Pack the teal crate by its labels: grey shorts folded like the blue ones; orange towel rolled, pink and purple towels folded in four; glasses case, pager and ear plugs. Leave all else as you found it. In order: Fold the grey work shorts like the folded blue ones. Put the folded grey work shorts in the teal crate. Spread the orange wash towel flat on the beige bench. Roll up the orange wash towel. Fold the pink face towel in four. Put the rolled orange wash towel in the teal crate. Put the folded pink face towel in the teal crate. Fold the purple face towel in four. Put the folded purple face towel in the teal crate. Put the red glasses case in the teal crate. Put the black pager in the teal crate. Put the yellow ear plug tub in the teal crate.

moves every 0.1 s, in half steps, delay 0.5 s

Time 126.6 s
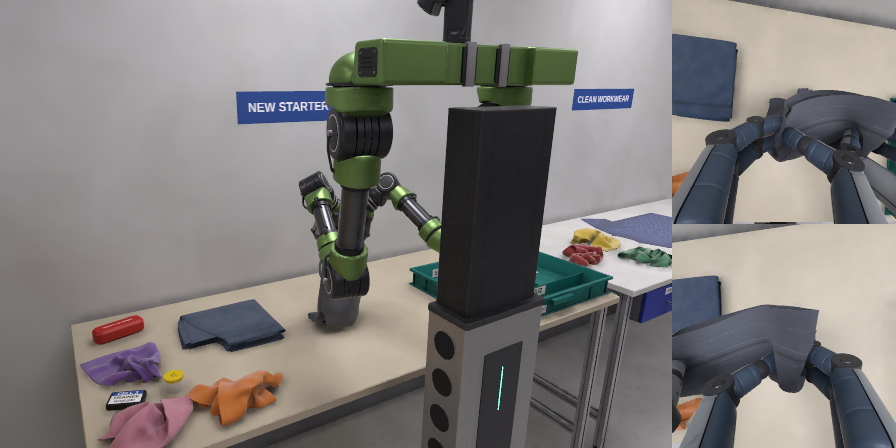C516 R512629649474593526584508554001t500492641i512509644m488511644e594614585 L490623635487593534586494550000t500506640i512490644m488490644e504614535

R502498498
hold
hold
hold
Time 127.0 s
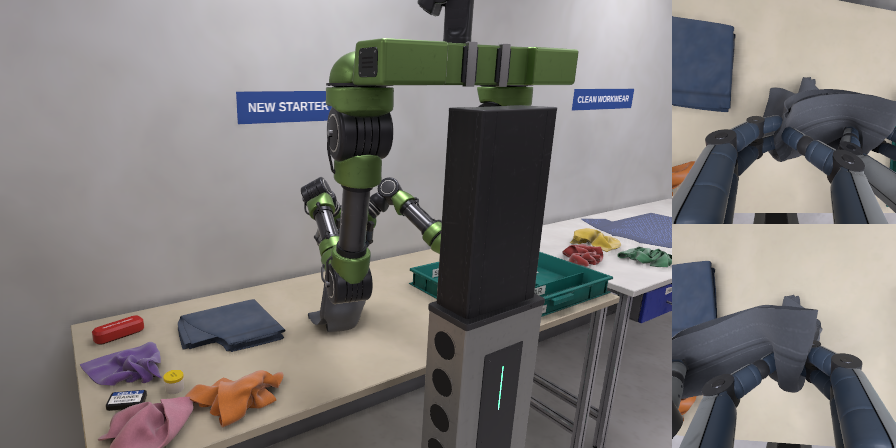C516 R513632646475594524584508554001t500492641i512509644m488511644e595615584 L491625633488594532586494550000t500506640i512490644m488490644e505614533

R502496498 L502496496
hold
hold
hold
hold
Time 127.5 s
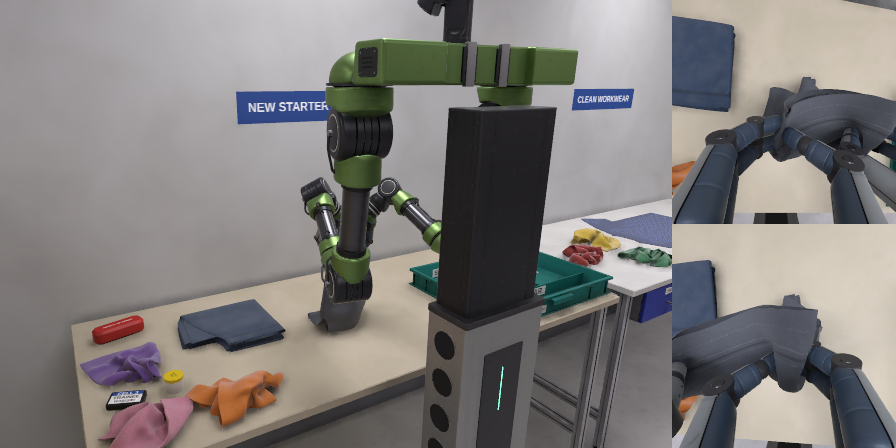C516 R513632646475594523584509554001t500492641i512509644m488511644e595615584 L491626632488594532586494550000t500506640i512490644m488490644e505614533

hold
R511516482496500498500 L511516482494500496500
R519534467492500494500 L521534467490500494500
R527548455488500492500 L530548453486500492500
R530552449486500492500 L532552449486500492500
R532556447484500491500 L532554447486500492500
R532556449484500491500 L532556447486500492500
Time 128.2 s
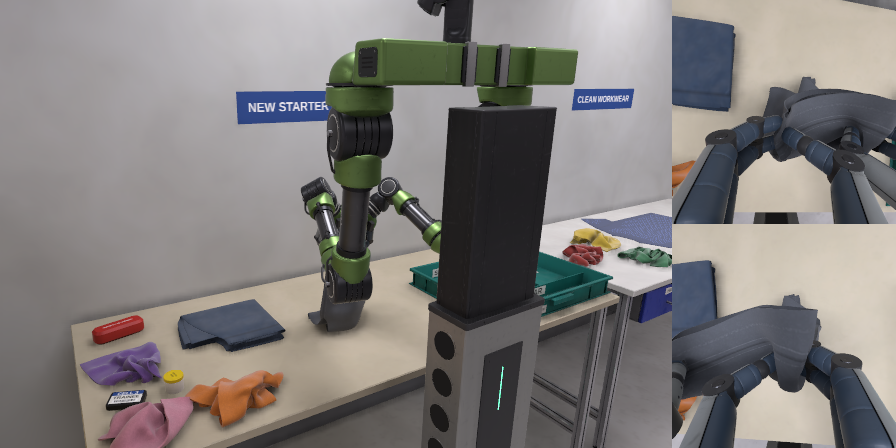C516 R514632646476594523584509554001t500492641i512509644m488511644e596615583 L492626632489594531586494550000t500506640i512490644m488490644e505614532

R532556449484500491500 L532558447486500492500
R532556449484500491500 L532558447484500491500
R532556447484500491500 L532556447484500489500
R532556447486500492500 L534556447484500489500
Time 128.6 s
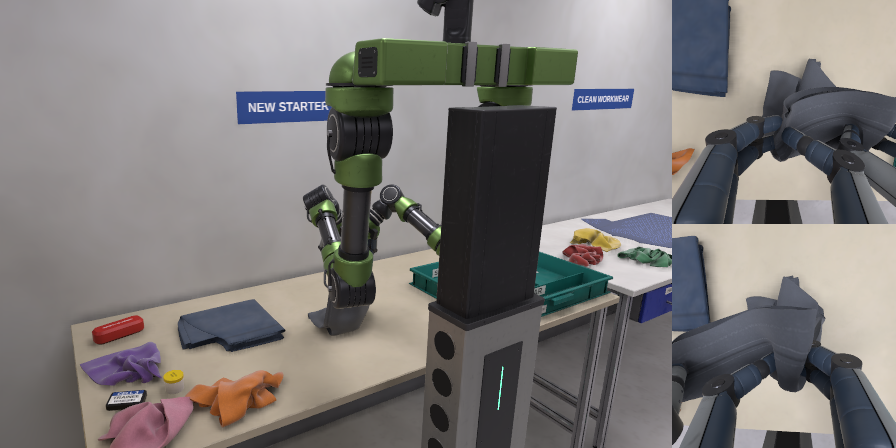C516 R518641638480597516584508553001t500492641i512509644m488511644e600615578 L496634624493597524586494550000t500506640i512490644m488490644e507615525

R532554449486500492500 L534556447486500490500
R532556449486500490500 L534556447486500492500
R532556449484500489500 L532556447486500492500
R532556449484500491500 L532556447486500492500
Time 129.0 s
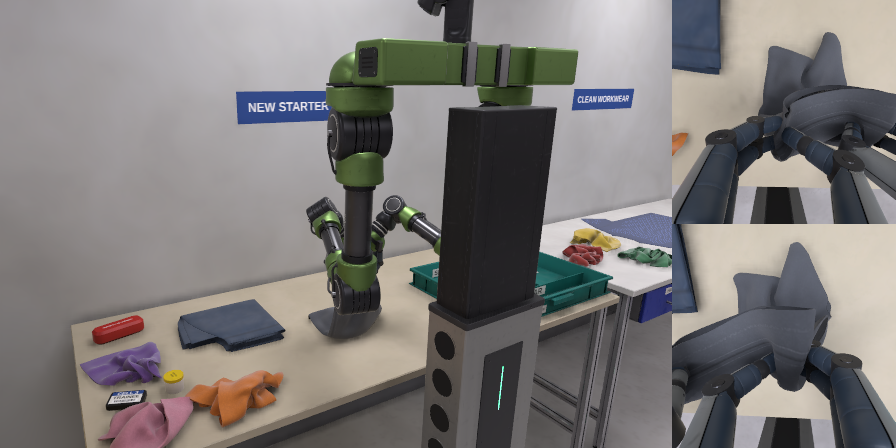C516 R523649631484598509585509553001t500492641i512509644m488511644e603616575 L501642617497598517586494551000t500506640i512490644m488490644e509616520

R530552453486500492500 L530554449486500492500
R527548457488500494500 L530550451488500492500
R525544459490500494500 L527546455488500494500
R525542461490500494500 L527546455488500494500
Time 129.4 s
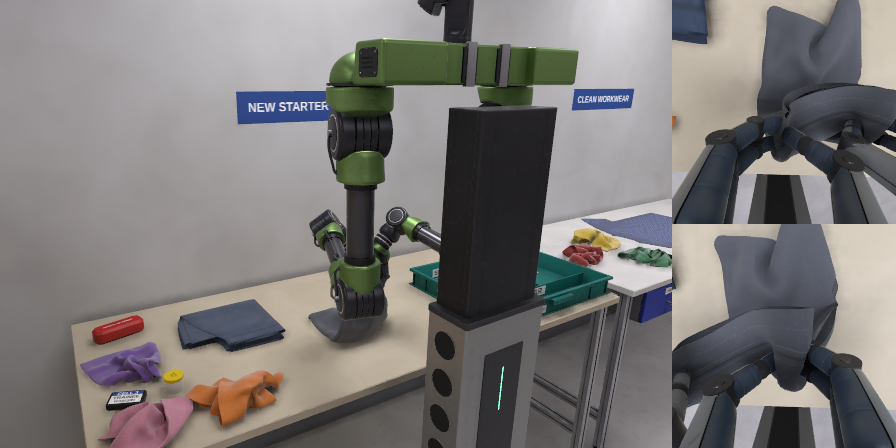C516 R528658623489599501585509552001t500492641i512509644m488511644e608615570 L506652608502600509585493551000t500506640i512490644m488490644e510615513

R523542461490500494500 L527546455488500494500
R523542461488500494500 L527546455490500494500
R523542461488500494500 L527544455490500494500
R525542461488500494500 L527544457490500494500
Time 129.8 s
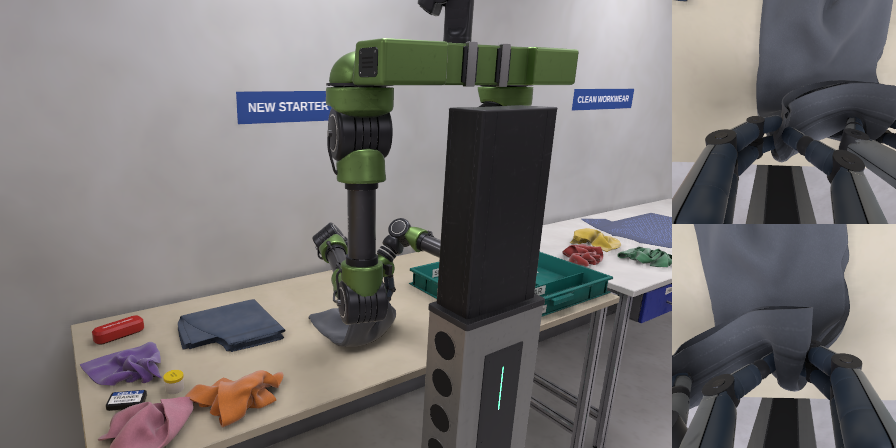C516 R533668614494600493585509551001t500492641i512509644m488511644e612615566 L512661599507600501585493552000t500506640i512490644m488490644e512615506

R525542461490500494500 L527544457490500494500
R523542461490500494500 L527546455490500492500
R523542461490500494500 L527546455490500492500
R523540461490500494500 L525546455490500494500
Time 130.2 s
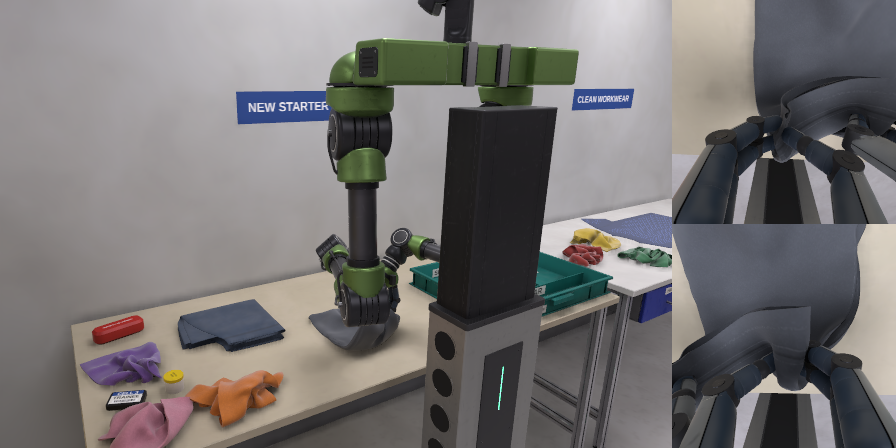C516 R536674609497599488586509551001t500492641i512509644m488511644e614615565 L515668593510599496585494552000t500506640i512490644m488490644e512614503

R523536465488500494500 L523540459490500494500
R521530469488500494500 L523536463488500494500
R519526471490500494500 L521534467488500494500
R517524471490500494500 L521534467488500494500
